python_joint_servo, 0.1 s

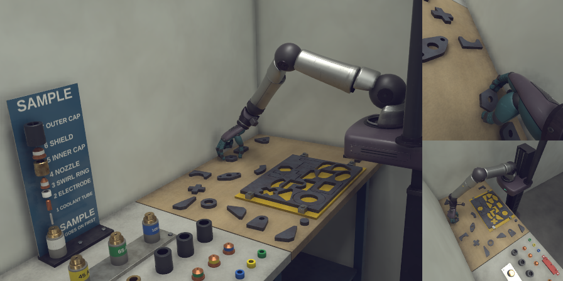R joints -9 72 -30 70 -88 -49 71, 690 5 17, 1 1 -100, 74 67 1, 58, tips 15 10 124, 23 82 125, 6 84 125, -10 40 66, -22 39 60. Torso joints 788. Base. Camera -361 1495 723, 58 -75 -33, -80 -59 -6
arm.servo_j([-0.148, 1.264, -0.527, 1.221, -1.544, -0.850, 1.245])
arm.gripper.move(0.058)
arm.move_thumb(0.015, 0.010, 0.124)
arm.move_index(0.023, 0.082, 0.125)
arm.move_middle(0.006, 0.084, 0.125)
arm.move_ring(-0.010, 0.040, 0.066)
arm.move_little(-0.022, 0.039, 0.060)
torso.move(0.788)
base.move(0.000, 0.000, 0.000)

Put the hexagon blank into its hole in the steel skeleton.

arm.servo_j([-0.149, 1.266, -0.524, 1.223, -1.536, -0.842, 1.244])
arm.gripper.move(0.032)
arm.move_thumb(0.015, 0.021, 0.124)
arm.move_index(0.024, 0.072, 0.125)
arm.move_middle(0.006, 0.072, 0.125)
arm.move_ring(-0.010, 0.040, 0.065)
arm.move_little(-0.021, 0.039, 0.059)
